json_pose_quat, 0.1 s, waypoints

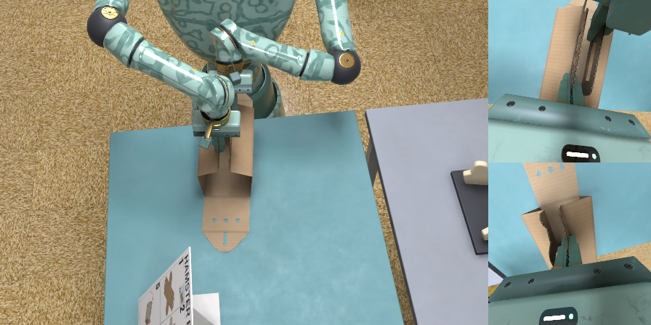R 511 3 965, 0 -1 -100, 1 -100 1, 2. L 418 29 963, 51 3 -86, 1 -100 -2, 2. Base. Camera 1419 152 2285, -55 -5 -84, -4 100 -4
{"right": {"position": [0.511, 0.003, 0.965], "rotation": [0.006, 1.000, 0.003, -0.002], "gripper": 0.002}, "left": {"position": [0.418, 0.029, 0.963], "rotation": [0.012, -0.965, -0.005, -0.263], "gripper": 0.002}, "base": [0.000, 0.000, 0.000]}

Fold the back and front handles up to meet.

{"right": {"position": [0.510, 0.000, 0.953], "rotation": [-0.002, 1.000, 0.002, -0.001], "gripper": 0.000}, "left": {"position": [0.418, 0.032, 0.949], "rotation": [0.002, -0.965, -0.003, -0.262], "gripper": 0.001}}
